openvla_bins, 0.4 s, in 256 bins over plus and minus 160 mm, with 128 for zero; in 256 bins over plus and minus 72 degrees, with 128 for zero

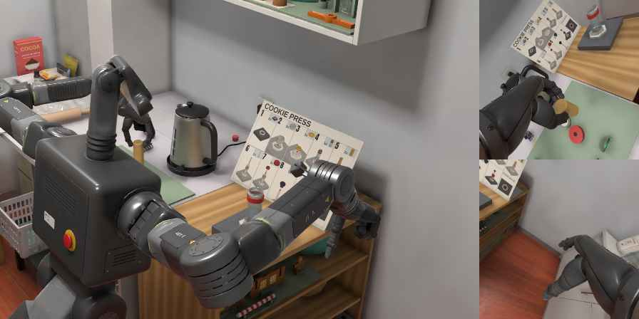R 231 177 1353, -4 88 47, 76 -28 59, 96, tips 15 -12 123, 23 106 124, 6 106 125, -10 40 66, -21 39 60. L -321 -54 2018, -4 88 47, -98 5 -18, 29, tips 15 -24 125, 24 -67 125, 6 -67 125, -10 -41 62, -22 -39 57. Base. Camera 1114, 4 -88 -47

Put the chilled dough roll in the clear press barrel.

128 128 128 128 128 128 255 128 128 128 128 128 128 128 128 128 128 128 128 128 128 128 193 135 90 128 128 128 67 128 128 128 128 128 128 128 128 128 128 128 128 128 128 128 128 128 128
